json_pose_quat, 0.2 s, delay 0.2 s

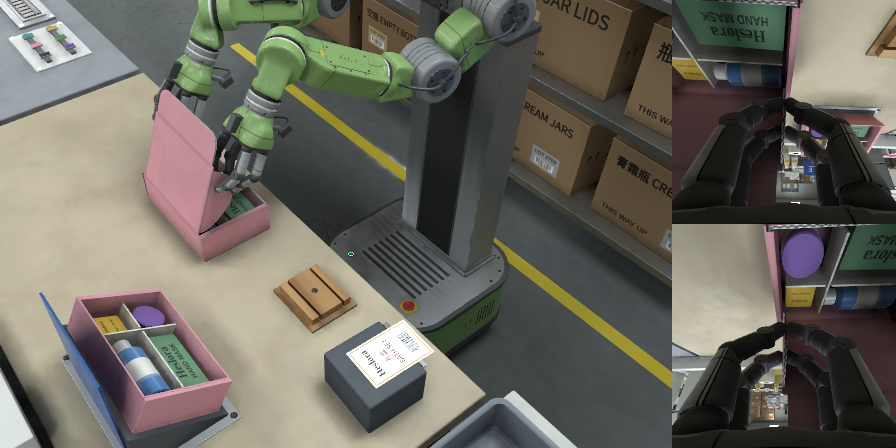R 625 -103 150, 56 -1 -83, 1 100 0, 0, tips 19 -4 145, 18 9 144, -18 6 145, -18 -7 144. L 626 104 149, 55 0 -83, -2 100 -1, 0, tips 18 6 146, 18 -6 146, -18 -7 146, -18 5 146. Base. Camera 1044 967 977, -43 -56 -70, -79 61 0
{"right": {"position": [0.625, -0.103, 0.150], "rotation": [0.291, 0.006, 0.957, -0.002], "gripper": 0.000, "thumb": [0.019, -0.004, 0.145], "index": [0.018, 0.009, 0.144], "middle": [-0.018, 0.006, 0.145], "ring": [-0.018, -0.007, 0.144]}, "left": {"position": [0.626, 0.104, 0.149], "rotation": [0.289, -0.009, 0.957, -0.003], "gripper": 0.000, "thumb": [0.018, 0.006, 0.146], "index": [0.018, -0.006, 0.146], "middle": [-0.018, -0.007, 0.146], "ring": [-0.018, 0.005, 0.146]}, "base": [0.000, 0.000, 0.000]}

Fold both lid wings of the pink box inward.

{"right": {"position": [0.604, -0.102, 0.127], "rotation": [0.427, 0.021, 0.904, 0.003], "thumb": [0.019, 0.017, 0.132], "index": [0.018, -0.020, 0.125], "middle": [-0.018, -0.027, 0.122], "ring": [-0.018, 0.018, 0.128]}, "left": {"position": [0.604, 0.104, 0.124], "rotation": [0.425, -0.024, 0.905, -0.008], "gripper": 0.001, "thumb": [0.018, -0.020, 0.130], "index": [0.018, 0.031, 0.120], "middle": [-0.018, 0.028, 0.122], "ring": [-0.018, -0.027, 0.123]}}
